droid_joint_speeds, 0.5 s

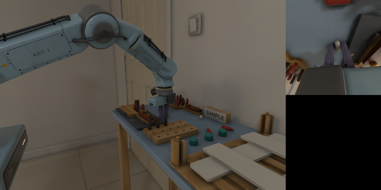R joints 6 65 29 64 -51 68 81, 714 88 14, 0 -1 -100, -96 -28 0, 18. Torso joints 499. Base. Camera 341 -554 278, 38 90 -23, 92 -40 -4

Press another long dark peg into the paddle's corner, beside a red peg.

[0.20, -0.28, 0.09, 0.25, 0.00, 0.08, -0.09, 0.74, 0.001, 0.000, 0.000, 0.000]
